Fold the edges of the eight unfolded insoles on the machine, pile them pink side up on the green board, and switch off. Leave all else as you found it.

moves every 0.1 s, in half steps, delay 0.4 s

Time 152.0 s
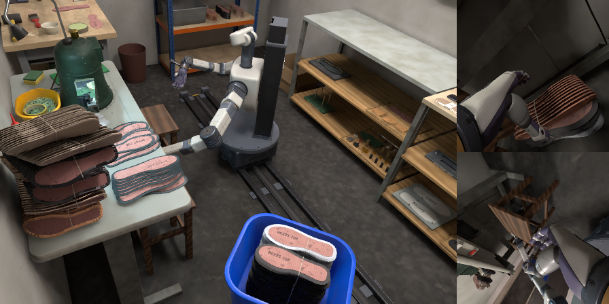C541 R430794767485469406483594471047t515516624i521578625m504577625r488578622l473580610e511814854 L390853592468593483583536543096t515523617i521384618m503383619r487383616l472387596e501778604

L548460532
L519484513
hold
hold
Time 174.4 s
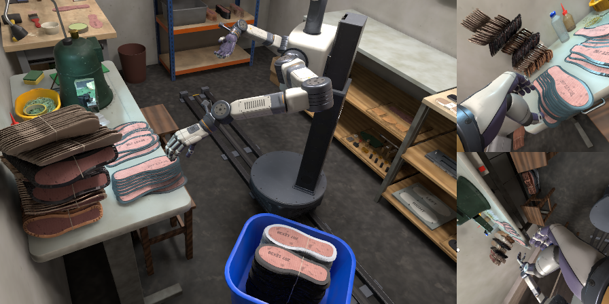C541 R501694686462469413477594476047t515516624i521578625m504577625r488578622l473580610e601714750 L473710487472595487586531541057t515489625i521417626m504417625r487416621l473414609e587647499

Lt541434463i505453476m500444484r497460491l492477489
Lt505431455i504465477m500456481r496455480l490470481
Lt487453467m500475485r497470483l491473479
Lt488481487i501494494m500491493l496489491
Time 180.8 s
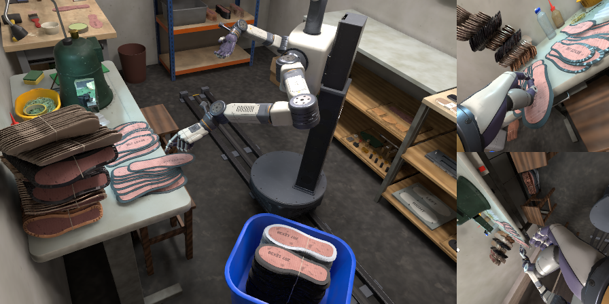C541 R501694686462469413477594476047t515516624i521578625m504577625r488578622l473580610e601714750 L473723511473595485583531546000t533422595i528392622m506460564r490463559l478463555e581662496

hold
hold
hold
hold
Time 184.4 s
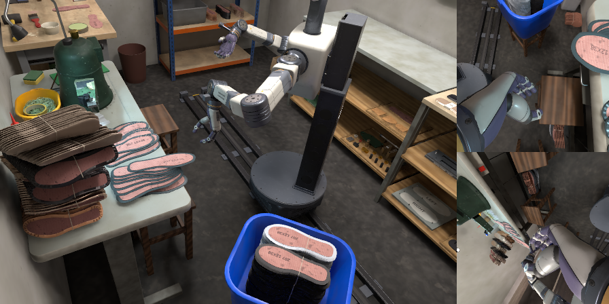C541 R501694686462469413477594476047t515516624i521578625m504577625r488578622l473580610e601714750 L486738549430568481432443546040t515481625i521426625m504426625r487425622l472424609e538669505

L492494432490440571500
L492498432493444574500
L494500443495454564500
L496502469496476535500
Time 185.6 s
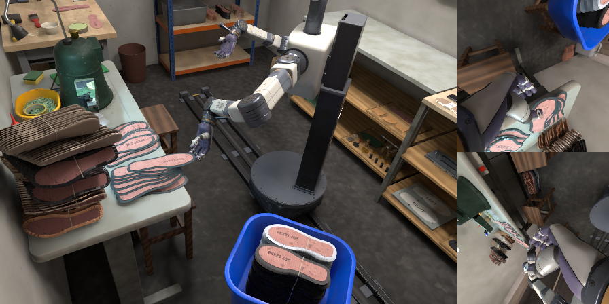C541 R501694686462469413477594476047t515516624i521578625m504577625r488578622l473580610e601714750 L483734520447501415481402510040t515481625i521426625m504426625r487425622l472424609e537670505

L484500484t500497500i500503500m500503500r500503500l500502500
L471500469501500498500t500494500i500505500m500505500r500506500l500505500
L469500462i500505500m500505500
L474500465t500495500i500505500m500505500r500506500l500505500
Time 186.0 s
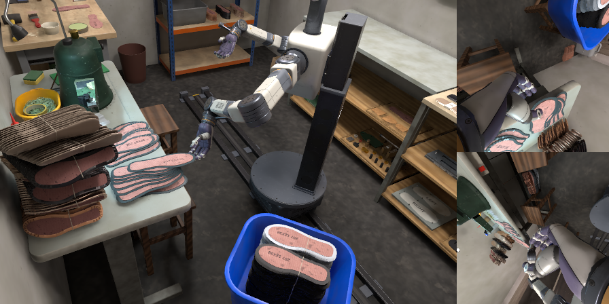C541 R501694686462469413477594476047t515516624i521578625m504577625r488578622l473580610e601714750 L483734520447501415481402510040t515481625i521426625m504426625r487425622l472424609e537670505

L479502469t500495500i500505500m500505500r500506500l500505500
L482502473t500495500i500505500m500505500r500506500l500505500
L489500483t500495500i500506500m500505500r500506500l501506500
Lt500495500i500506500m500505500r500506500l501506500
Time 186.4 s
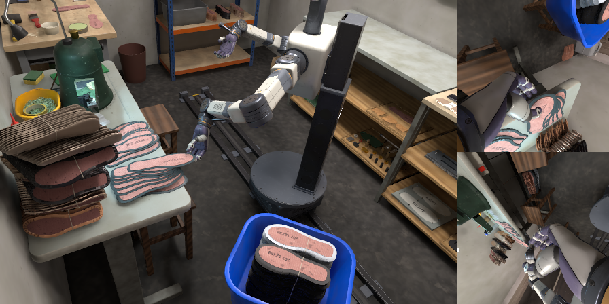C541 R501694686462469413477594476047t515516624i521578625m504577625r488578622l473580610e601714750 L479734515447502415480402510031t515476625i521430626m504430625r487430622l472428609e539670504

L500500500t500495500i500506500m500505500r500506499l500506500
L500500500t500495500i500506500m500505500r500506499l500505500
Lt500495500i500506500m500505500r500506500l500506500
Lt500500499i500506500m500506500l500506500
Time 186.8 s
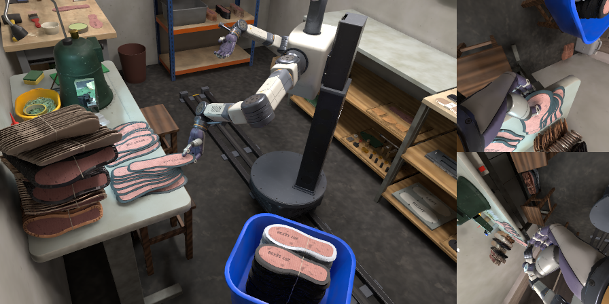C541 R501694686462469413477594476047t515516624i521578625m504577625r488578622l473580610e601714750 L475734510447502415480403510017t515469625i521438626m504437625r487439622l472435609e540669504

Li500505500m500506500r500504500l500506500
Lt500497499i500502499m500500499r500505500l500506500
Lt500491498i499503498m500500499
Lt501486497i499505497m500500499
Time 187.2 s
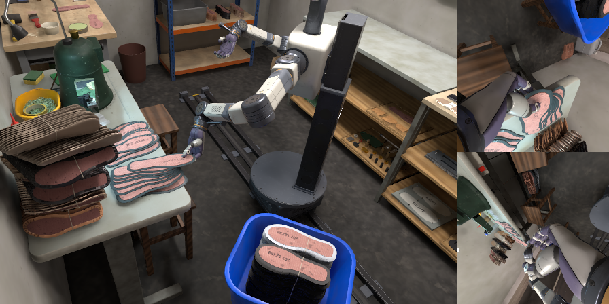C541 R501694686462469413477594476047t515516624i521578625m504577625r488578622l473580610e601714750 L475734510447502415480403510005t515464625i521445626m504444626r487446622l472443610e540669504

Lt501483495i500505497m500502499
Li500505497r501502499
Lt501485495i500505497
Li499505497
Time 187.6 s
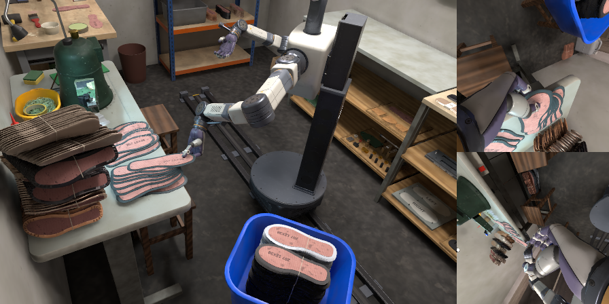C541 R501694686462469413477594476047t515516624i521578625m504577625r488578622l473580610e601714750 L475734510447502415480402510002t515465624i521450626m504446625r487451622l472449610e540669504

L499490502i499505497
L499464510
L495436521
L486418533
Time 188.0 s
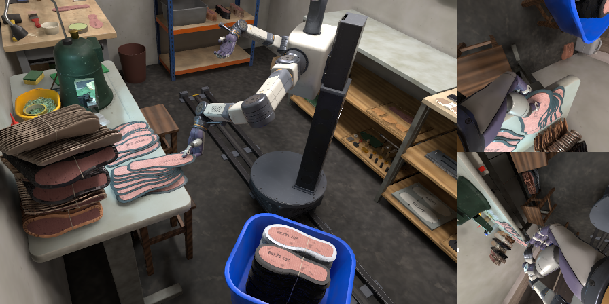C541 R501694686462469413477594476047t515516624i521578625m504577625r488578622l473580610e601714750 L475734510447502415480402510000t515464625i521449626m504448624r488451622l472450610e540669504

L472412539
L456416542
L438428538499500502500
L415444530501504504500
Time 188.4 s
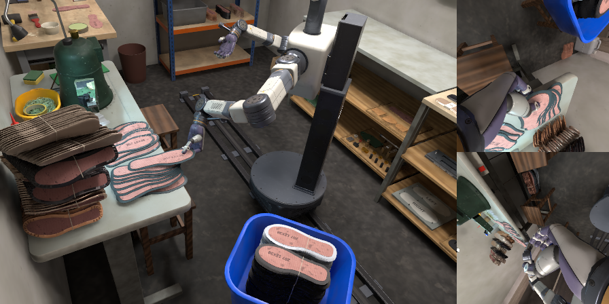C541 R501694686462469413477594476047t515516624i521578625m504577625r488578622l473580610e601714750 L475728512447502415480403510000t515464625i520450625m504448624r488450622l472450610e542669503

L402460521501506504500i500504498r500503498
L391470515500506506500
L385476513500508506500e437496542
L385478513501508504500e440494545
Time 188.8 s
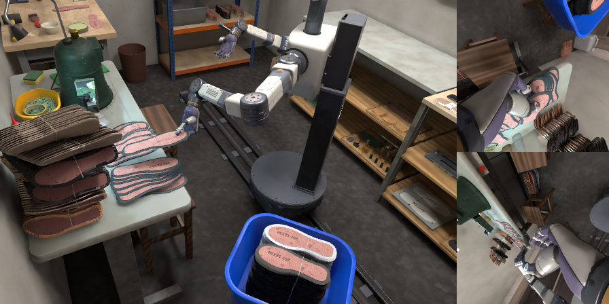C541 R501694686462469413477594476047t515516624i521578625m504577625r488578622l473580610e601714750 L467711519447502416480402510000t515464625i520450625m504448624r488450622l472450610e536669506

L383476512501508504500e441492549
L383476512502508507500e441496554
L383478512502508507500e444494559
L385478513500510506500e443494565
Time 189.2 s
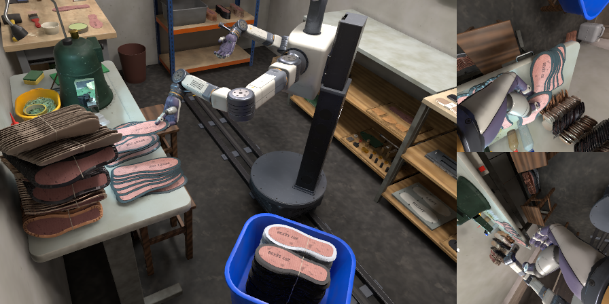C541 R501694686462469413477594476047t515516624i521578625m504577625r488578622l473580610e601714750 L446704523443501418484402510000t515464625i521450625m504448624r487451622l472450610e524669513

L401480510501508504500t502484495i500504498r500502499
L443488506
hold
hold
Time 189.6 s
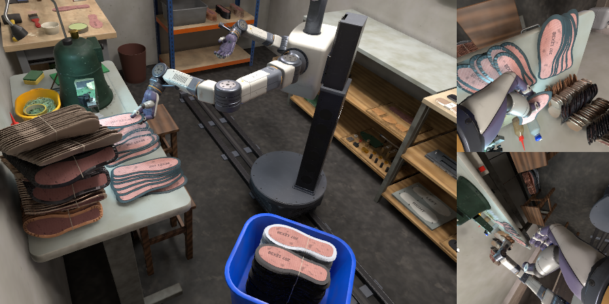C541 R501694686462469413477594476047t515516624i521578625m504577625r488578622l473580610e601714750 L423699525440500420488401509000t515464625i521450625m504448624r487451622l472450610e512668524

hold
hold
hold
hold
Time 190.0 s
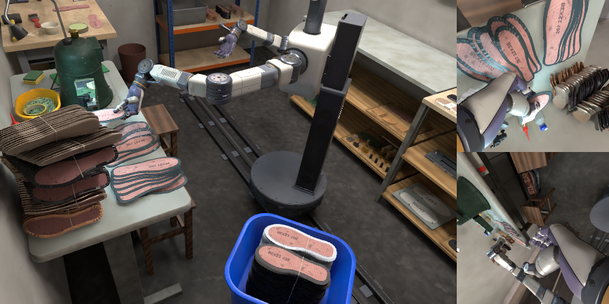C541 R501694686462469413477594476047t515516624i521578625m504577625r488578622l473580610e601714750 L409697527437499422490401509000t515464625i521450625m504448624r487450622l472450610e506667533

hold
hold
hold
hold
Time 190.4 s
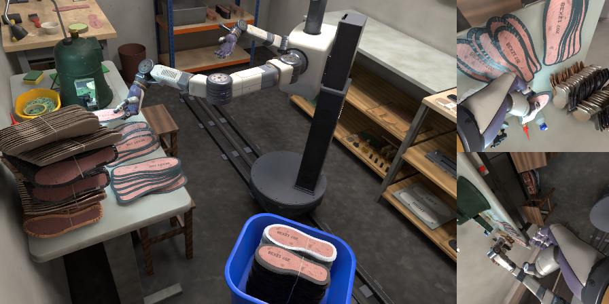C541 R501694686462469413477594476047t515516624i521578625m504577625r488578622l473580610e601714750 L409697527437499422490401509000t515464625i521450625m504448624r487450622l472450610e506667532

hold
hold
hold
hold
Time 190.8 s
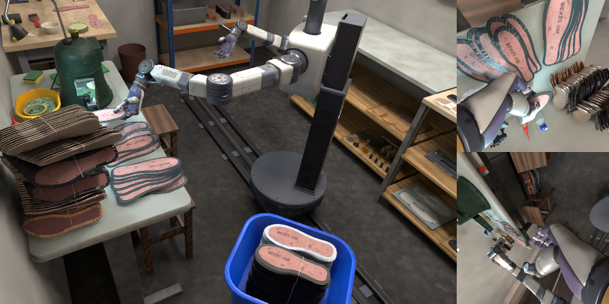C541 R501694686462469413477594476047t515516624i521578625m504577625r488578622l473580610e601714750 L409697527437499422490401509000t515464625i521450625m504448624r487450622l472450610e506667532

Lt501484494i500503498
hold
hold
hold
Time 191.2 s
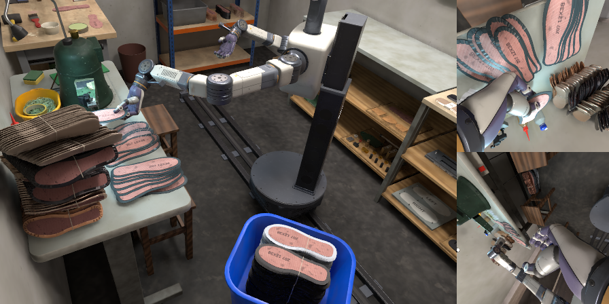C541 R501694686462469413477594476047t515516624i521578625m504577625r488578622l473580610e601714750 L409697527437499422490401509000t515464625i521450625m504448624r487450622l472450610e506667532

hold
hold
hold
hold
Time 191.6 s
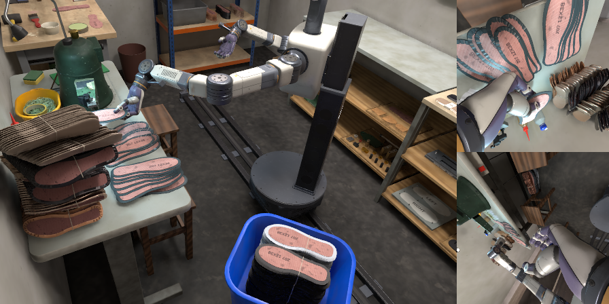C541 R501694686462469413477594476047t515516624i521578625m504577625r488578622l473580610e601714750 L409697527437499422490401509000t515463625i521450626m504448624r487450622l472450610e506667532

hold
hold
hold
hold
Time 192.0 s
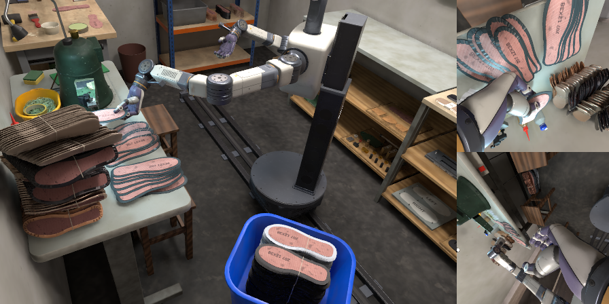C541 R501694686462469413477594476047t515516624i521578625m504577625r488578622l473580610e601714750 L409697527437499422490401509000t515463625i521450626m504448624r487450622l472450610e506667532

hold
hold
hold
L474504508499506508500
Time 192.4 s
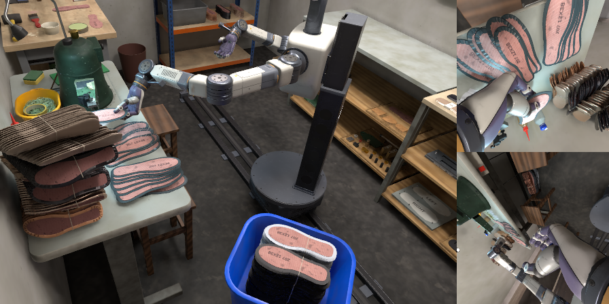C541 R501694686462469413477594476047t515516624i521578625m504577625r488578622l473580610e601714750 L409697527437499422490401509000t515463625i521450626m504448624r487450622l472450610e506667532

L449506514499512516500
L433510521499516521500
L440510521500516519500
L460506522502512513500
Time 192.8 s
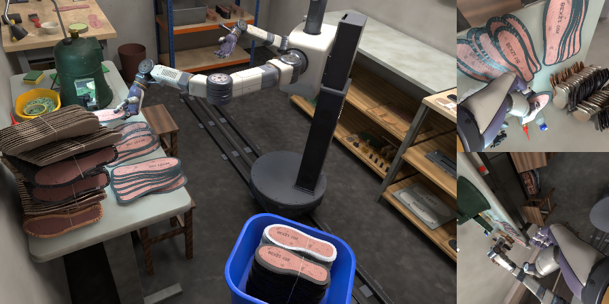C541 R501694686462469413477594476047t515516624i521578625m504577625r488578622l473580610e601714750 L409697527437499422490401509000t515463625i521450626m504448624r487450622l472450610e506667532

L479502522
L494506517
L499512510
L500512506
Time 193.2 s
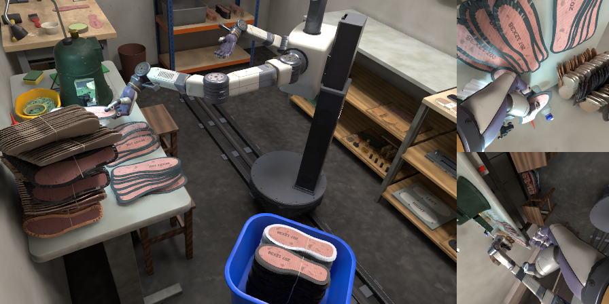C541 R501694686462469413477594476047t515516624i521578625m504577625r488578622l473580610e601714750 L398698530431491428503401510000t515463625i521450626m504448624r487450622l472450610e502669537

L498506506
L497502508
L499502510
L499502510
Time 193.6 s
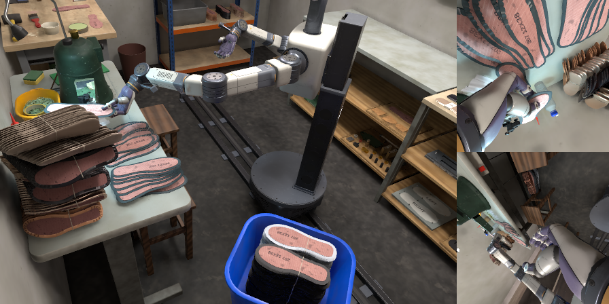C541 R501694686462469413477594476047t515516624i521578625m504577625r488578622l473580610e601714750 L396700534430489430506401509000t515463625i521449626m504448624r487450622l472450610e501670540

L499500510
L499498510
L499498510498502499500t500483494i499503498r501501500
L507498509
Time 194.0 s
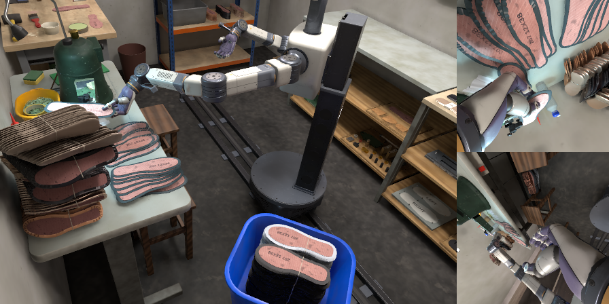C541 R501694686462469413477594476047t515516624i521578625m504577625r488578622l473580610e601714750 L395700535430489430506401509000t515463625i521449626m504448624r487451621l472450610e501670541

L516500508
L521498505
L525500502500502500500
L524500504
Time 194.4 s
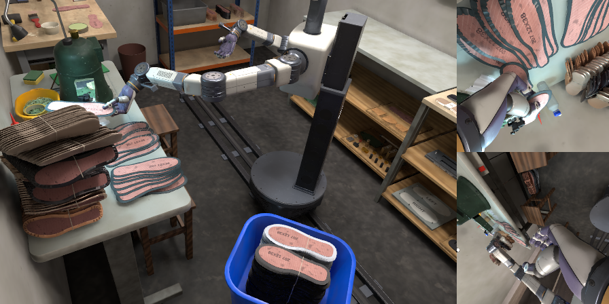C541 R501694686462469413477594476047t515516624i521578625m504577625r488578622l473580610e601714750 L395700537429489430506401510000t515463625i521449626m504448624r487451621l472450610e500670542

L524502504
L522500510500498500500
L524502510500494500500
L523500514500494500500
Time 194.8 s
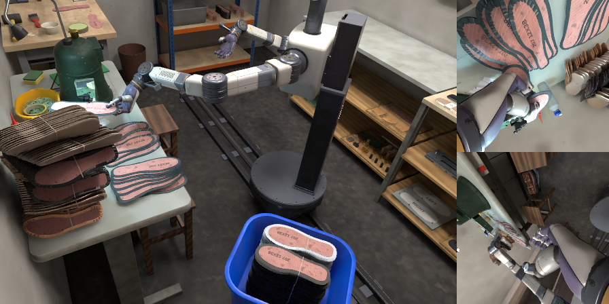C541 R501694686462469413477594476047t515516624i521578625m504577625r488578622l473580610e601714750 L399699539428489431506401510000t514463624i520449626m504448624r487450622l472450610e502670538

L523502512500494500500
L521500512500494500500
L522502510
L521500512500496500500
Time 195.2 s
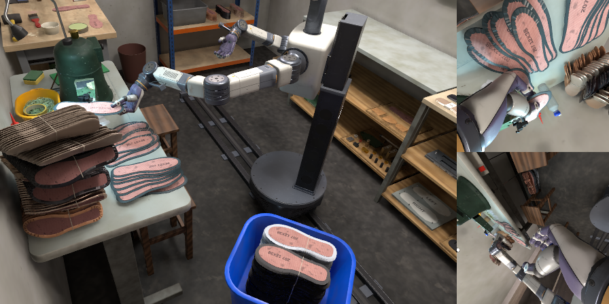C541 R501694686462469413477594476047t515516624i521578625m504577625r488578622l473580610e601714750 L403700540429489431506401510000t514463625i520449626m504448624r487450622l472450610e503670536

L521502512500494500500
L519500511t503484494i500503498
L521502507
L521500501
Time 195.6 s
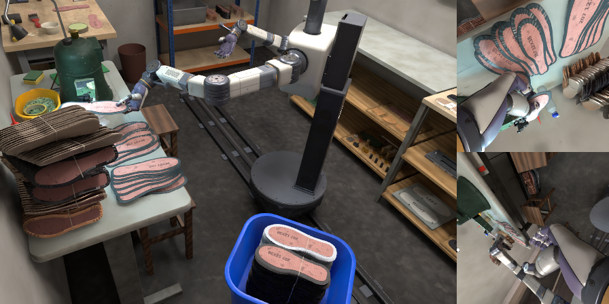C541 R501694686462469413477594476047t515516624i521578625m504577625r488578622l473580610e601714750 L408700543432489428505401510000t514463624i520449626m504448624r487450622l472450610e504670535

L522500497500502500500
L520500496
L522500499500502500500
L521500501500502500500
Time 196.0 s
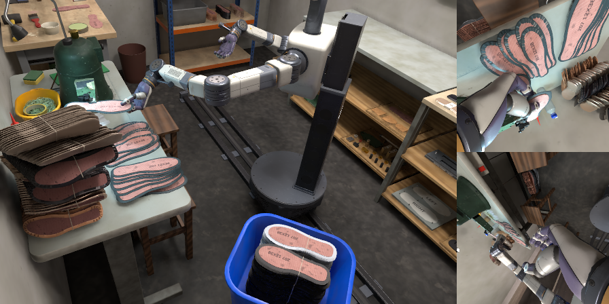C541 R501694686462469413477594476047t515516624i521578625m504577625r488578622l473580610e601714750 L412700545433489426505401510000t514463624i520449626m504448624r487450622l472450610e504670535

L522500499e513490481
L521502495500504500500
L520500492500506500500
L520500484500510500500
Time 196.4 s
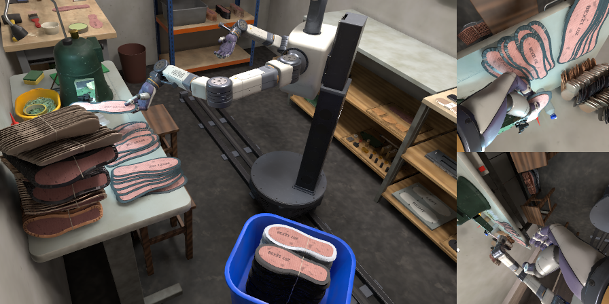C541 R501694686462469413477594476047t515516624i521578625m504577625r488578622l473580610e601714750 L416700544432489427505401510000t515463624i521449626m504448624r487450622l472450610e507670531

L517500481500512500500
L514500484500508500500
hold
hold
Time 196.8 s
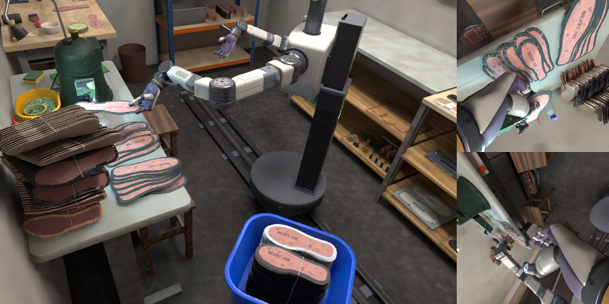C541 R501694686462469413477594476047t515516624i521578625m504577625r488578622l473580610e601714750 L420700544430489429505401510000t515463624i521449626m504448624r487450622l472450610e509669528

hold
hold
hold
L505502485500508500500
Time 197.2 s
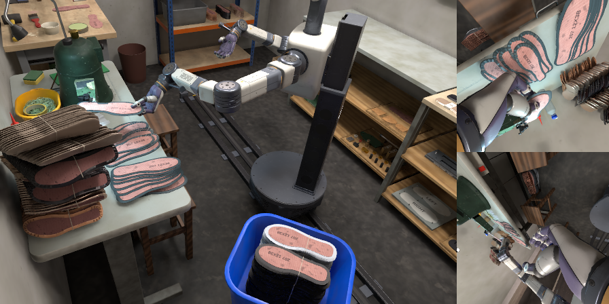C541 R501694686462469413477594476047t515516624i521578625m504577625r488578622l473580610e601714750 L422700541426489433506401509000t515463624i521449626m504448624r487450622l472450610e514669523

L511500470500516500500
L514500454500524500500
L510500448500530500500
L505502443500532500500
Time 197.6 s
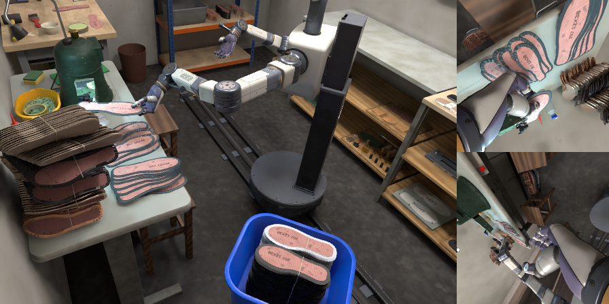C541 R501694686462469413477594476047t515516624i521578625m504577625r488578622l473580610e601714750 L422700541426489433506401509000t515463624i521449626m504448624r487450622l472450610e514669522

L499500442500534500500
L496500444500534500500
L494500445500532500500
L489500445500532500500
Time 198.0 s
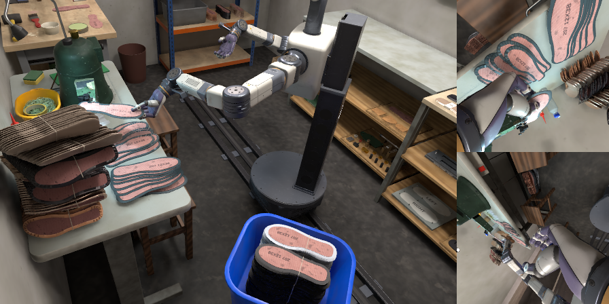C541 R501694686462469413477594476047t515516624i521578625m504577625r488578622l473580610e601714750 L424700533416489447508401508000t515463624i521449626m504448624r488450622l472450610e527669511

L485500446500532500500
L485500457500528500500
L487500466500522500500
L488500475500518500500
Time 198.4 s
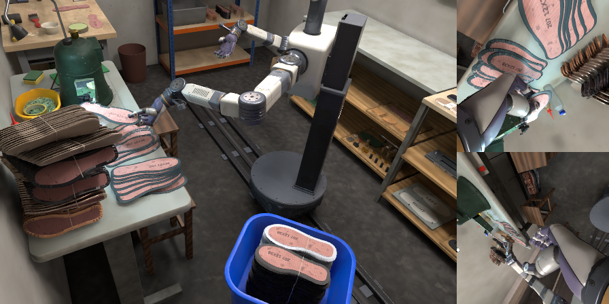C541 R501694686462469413477594476047t515516624i521578625m504577625r488578622l473580610e601714750 L422700524407489465509401507000t515463624i521449626m504448624r487450622l472450610e537669505

L488500473500516500500
L488500475500516500500
L485502476500516500500
L484500478500516500500
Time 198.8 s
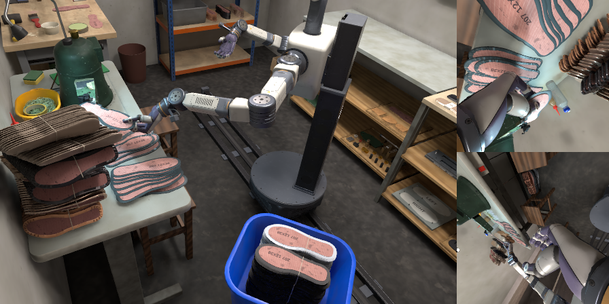C541 R501694686462469413477594476047t515516624i521578625m504577625r488578622l473580610e601714750 L419700516402489483510401505000t515463624i521449626m504448624r487450622l472450610e544668502

L486500478500516500500
L487500483500512500500
L490500486500510500500
L491498490500508500500
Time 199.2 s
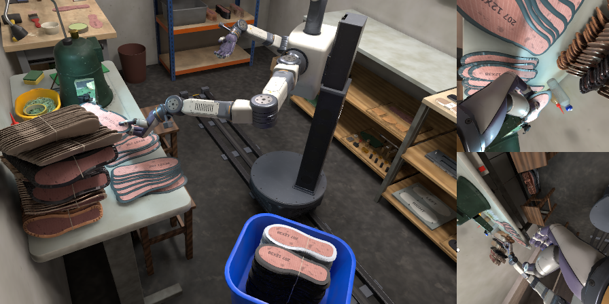C541 R501694686462469413477594476047t515516624i521578625m504577625r488578622l473580610e601714750 L417700511401489494510401504000t515463624i521449626m504448624r487450622l472450610e545668502

L491500490500508500500
L491500490500508500500
L491500488500508500500
L492500487500508500500
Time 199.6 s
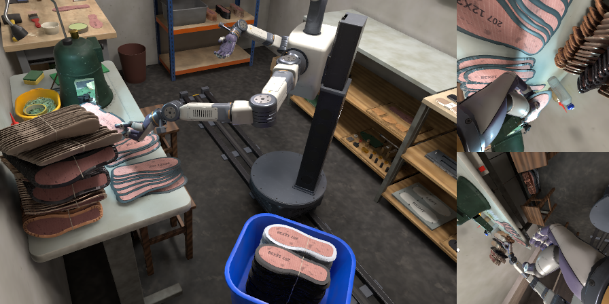C541 R501694686462469413477594476047t515516624i521578625m504577625r488578622l473580610e601714750 L414700508401489503511401503000t515463624i521449626m504448624r487450622l472450610e544668502

L491500488500508500500
L489500490500510500500
L489500488500510500500
L489502488500510500500
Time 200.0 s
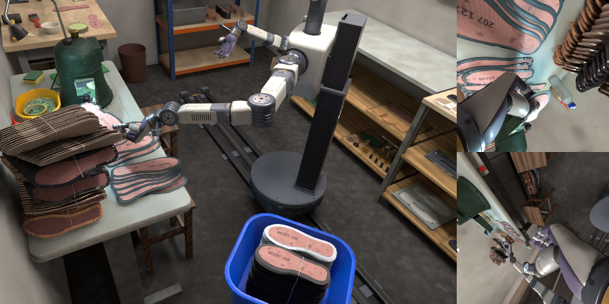C541 R501694686462469413477594476047t515516624i521578625m504577625r488578622l473580610e601714750 L412700506401490509511401502000t515463624i521449626m504448624r487450622l472450610e543668503

L489502488500510500500
L487500489500512500500
L487498489500512500500
L488502487500514500500
